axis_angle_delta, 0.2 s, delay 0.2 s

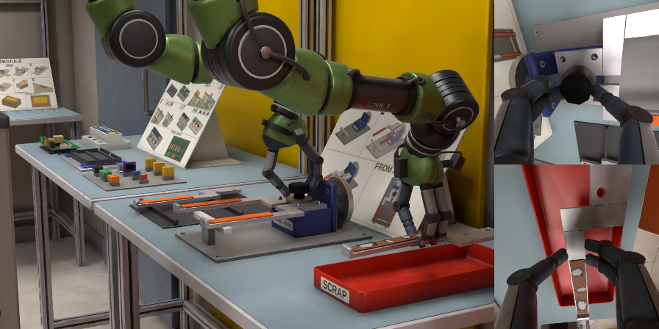R 574 -210 80, 3 -4 -100, -6 -100 4, 20, tips 0 -19 144, 12 18 146, -12 18 146. L 566 138 101, 24 -7 -97, -93 26 -25, 35, tips 0 27 144, 12 -26 146, -12 -25 146. Base. Camera -312 -1164 439, 50 85 -18, 86 -51 -1

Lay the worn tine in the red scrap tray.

right position: 0.0 0.0 0.0; gripper: 0.5; thumb: 0.0 1.2 -0.4; index: 0.0 -1.1 -0.4; middle: 0.0 -1.2 -0.5
left position: 0.2 0.0 0.0; rotation: 0.01 0.00 -1.00 61.9; gripper: 2.0; thumb: 0.0 -2.8 -1.1; index: 0.0 2.2 -0.7; middle: 0.0 2.1 -0.7
base: 0.0 0.0 0.0
